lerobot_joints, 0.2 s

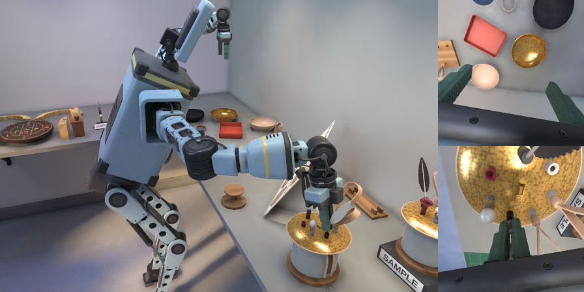R joints 113 86 -77 67 76 -88 43, 422 -754 192, 12 -23 -97, 88 47 0, 6. L joints 167 59 -112 83 113 -115 24, 455 437 421, 0 0 -100, 0 100 0, 110. Torso joints 411. Base. Camera -46 -1366 774, 23 87 -44, 97 -25 1
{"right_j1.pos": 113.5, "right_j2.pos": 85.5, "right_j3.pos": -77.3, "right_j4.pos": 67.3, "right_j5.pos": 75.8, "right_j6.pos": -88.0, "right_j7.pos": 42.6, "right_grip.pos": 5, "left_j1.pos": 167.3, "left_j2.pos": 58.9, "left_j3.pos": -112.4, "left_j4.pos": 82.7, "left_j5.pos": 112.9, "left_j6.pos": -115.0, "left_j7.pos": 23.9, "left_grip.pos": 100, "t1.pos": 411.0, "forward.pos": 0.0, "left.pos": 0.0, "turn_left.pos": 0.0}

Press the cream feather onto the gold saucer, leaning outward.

{"right_j1.pos": 112.2, "right_j2.pos": 85.7, "right_j3.pos": -77.9, "right_j4.pos": 67.5, "right_j5.pos": 76.5, "right_j6.pos": -86.6, "right_j7.pos": 43.0, "right_grip.pos": 0, "left_j1.pos": 167.3, "left_j2.pos": 58.9, "left_j3.pos": -112.4, "left_j4.pos": 82.7, "left_j5.pos": 112.9, "left_j6.pos": -115.0, "left_j7.pos": 23.9, "left_grip.pos": 100, "t1.pos": 410.9, "forward.pos": 0.0, "left.pos": 0.0, "turn_left.pos": 0.0}
